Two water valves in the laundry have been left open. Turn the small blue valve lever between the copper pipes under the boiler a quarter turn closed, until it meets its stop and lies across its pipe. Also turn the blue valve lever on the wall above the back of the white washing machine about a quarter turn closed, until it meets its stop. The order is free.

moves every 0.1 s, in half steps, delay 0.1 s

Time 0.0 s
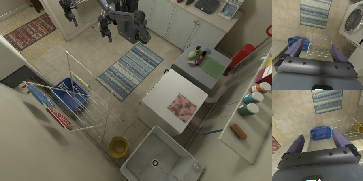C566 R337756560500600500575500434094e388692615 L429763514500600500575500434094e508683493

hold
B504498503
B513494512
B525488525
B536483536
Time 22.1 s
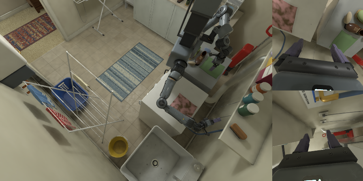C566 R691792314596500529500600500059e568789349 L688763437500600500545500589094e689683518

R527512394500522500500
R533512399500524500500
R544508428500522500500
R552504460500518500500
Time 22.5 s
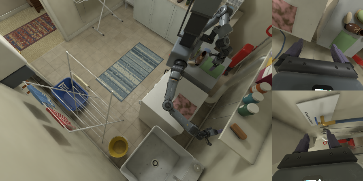C566 R698795287599500514500600500059e581787343 L688763437500600500545500589094e689683518

R534504484502510501500
R513502498502504501500
hold
hold
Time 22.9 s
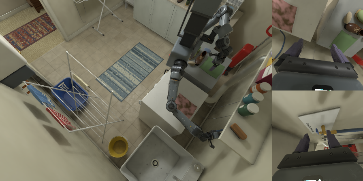C566 R705795281600500506500600500059e588789342 L689763437500600500545500589094e689683518

R523498508500500500490
R546494512500500500476
R563494514
R567494514500500500469
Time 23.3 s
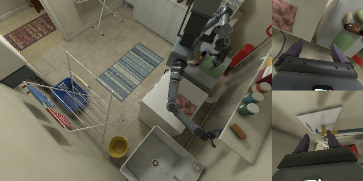C566 R709795283600500505500600500059e591789342 L688763437500600500545500589094e689683518

R560496511
R547498506500500500480
R530500503
R520500502
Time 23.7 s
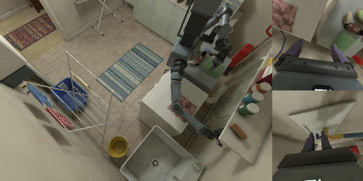C566 R721794285600500506500600500025e602790342 L689763437500600500545500589094e689683518

R511500501
hold
hold
R498500499500500500475
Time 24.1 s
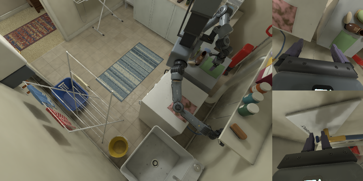C566 R725794286600500506500600500025e604790341 L688763437500600500545500589094e689683518

hold
hold
hold
R500498500
hold
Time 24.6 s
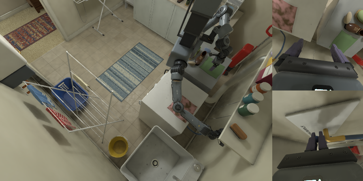C566 R725794285600500506500600500012e604790341 L688763437500600500545500589094e689683518

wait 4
R498498499
hold
hold
R495498504500510500500
R491498509500522500500
R487498516498530499500
R484498521498534499500
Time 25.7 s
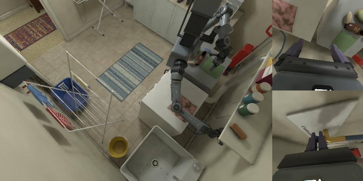C566 R725794286600500498500600501012e600793343 L689763437500600500545500589094e689683518

R485498526500536500500
R486498529500536500500
R490498531500536500500
R494498531498536499500
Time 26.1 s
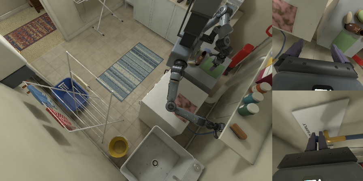C566 R722794289595500469500600500012e589799347 L689763437500600500545500589094e689683518

R496496532498534499500
R499496534500534500500
R503496536501536498500
R506496535499536497500
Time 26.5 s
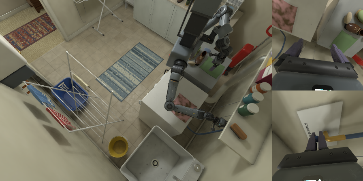C566 R720794293582500443499600500012e589806351 L688763437500600500545500589094e689683518

R509496533498534499500
R512496532500534500500
R517496532500534500500
R519496531500534500500
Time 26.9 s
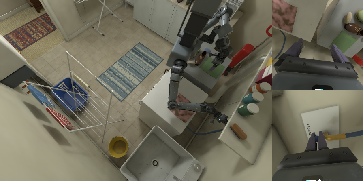C566 R720794297562500422500600500012e602816356 L688763437500600500545500589094e689683518

R523498529500534500500
R527498526500534500500
R528498524500530500500
R530496521500524500500e596498549
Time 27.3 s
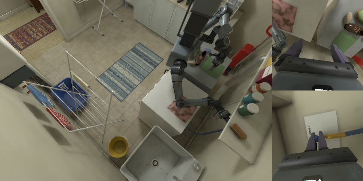C566 R721794301541500409500600500012e625819363 L688763437500600500545500589094e689683518

R528496515500518500500e577500547
R528498515500514500500e560498540
R530498516e544496529
hold
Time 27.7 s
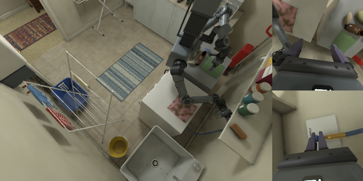C566 R721794303521500402501600500012e639819371 L687763437500600500545500589094e689683518

hold
hold
R519498511500498500513e508508514
R507498504500500500520e502514517
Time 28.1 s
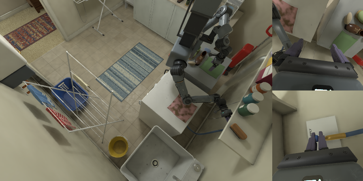C566 R721794303520500402501600500012e640818372 L687763437500600500545500589094e689682518

R505498503e502510513
hold
hold
hold
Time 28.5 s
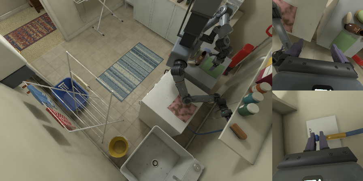C566 R722794303520500402501600500023e640821374 L689763437500600500545500589094e689683518

hold
R498502503500498500504
R488502521500490500500e473524512
R473502540500482500506e446548527
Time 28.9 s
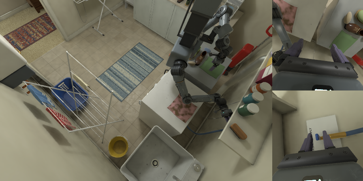C566 R722794303520500402501600500036e640821374 L689763437500600500545500589094e689683518

R455502560500474500500e417560534
R443500569500468500506e389552519
R437498573500464500500
R437498573498464499504
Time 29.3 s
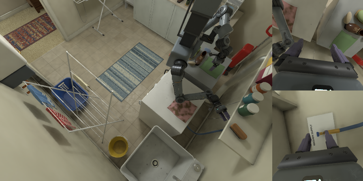C566 R715794313535500406501600500048e623832380 L689763437500600500545500589094e689683518

R446498564498470499500
R457500549500478500500
R478500527500488500500
hold
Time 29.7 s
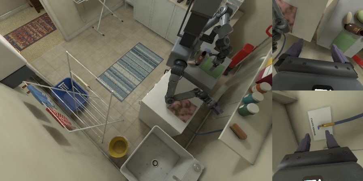C566 R702794328557500418501600500052e597833377 L688763437500600500545500589094e690683518

hold
R501500498
hold
hold
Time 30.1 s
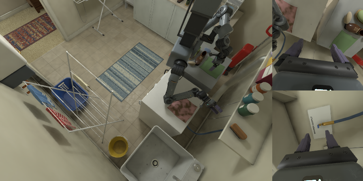C566 R700794330559500420501600500052e594832376 L689763437500600500545500589094e689683518

hold
R500502500
hold
hold
hold
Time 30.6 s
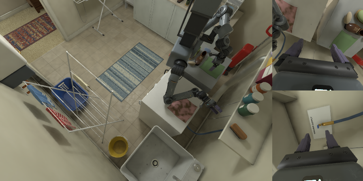C566 R700794330559500420501600500052e594832376 L688763437500600500545500589094e689682518

hold
hold
hold
hold
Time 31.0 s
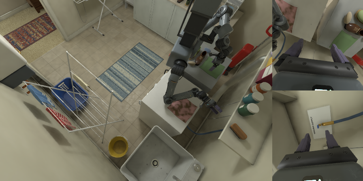C566 R700794330559500420501600500052e594832376 L688763437500600500545500589094e689682518

hold
hold
hold
hold
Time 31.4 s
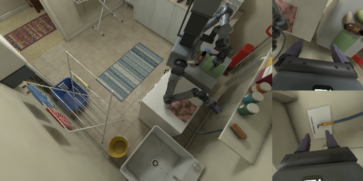C566 R700794330559500420501600500052e594832376 L688763437500600500545500589094e689682518

done
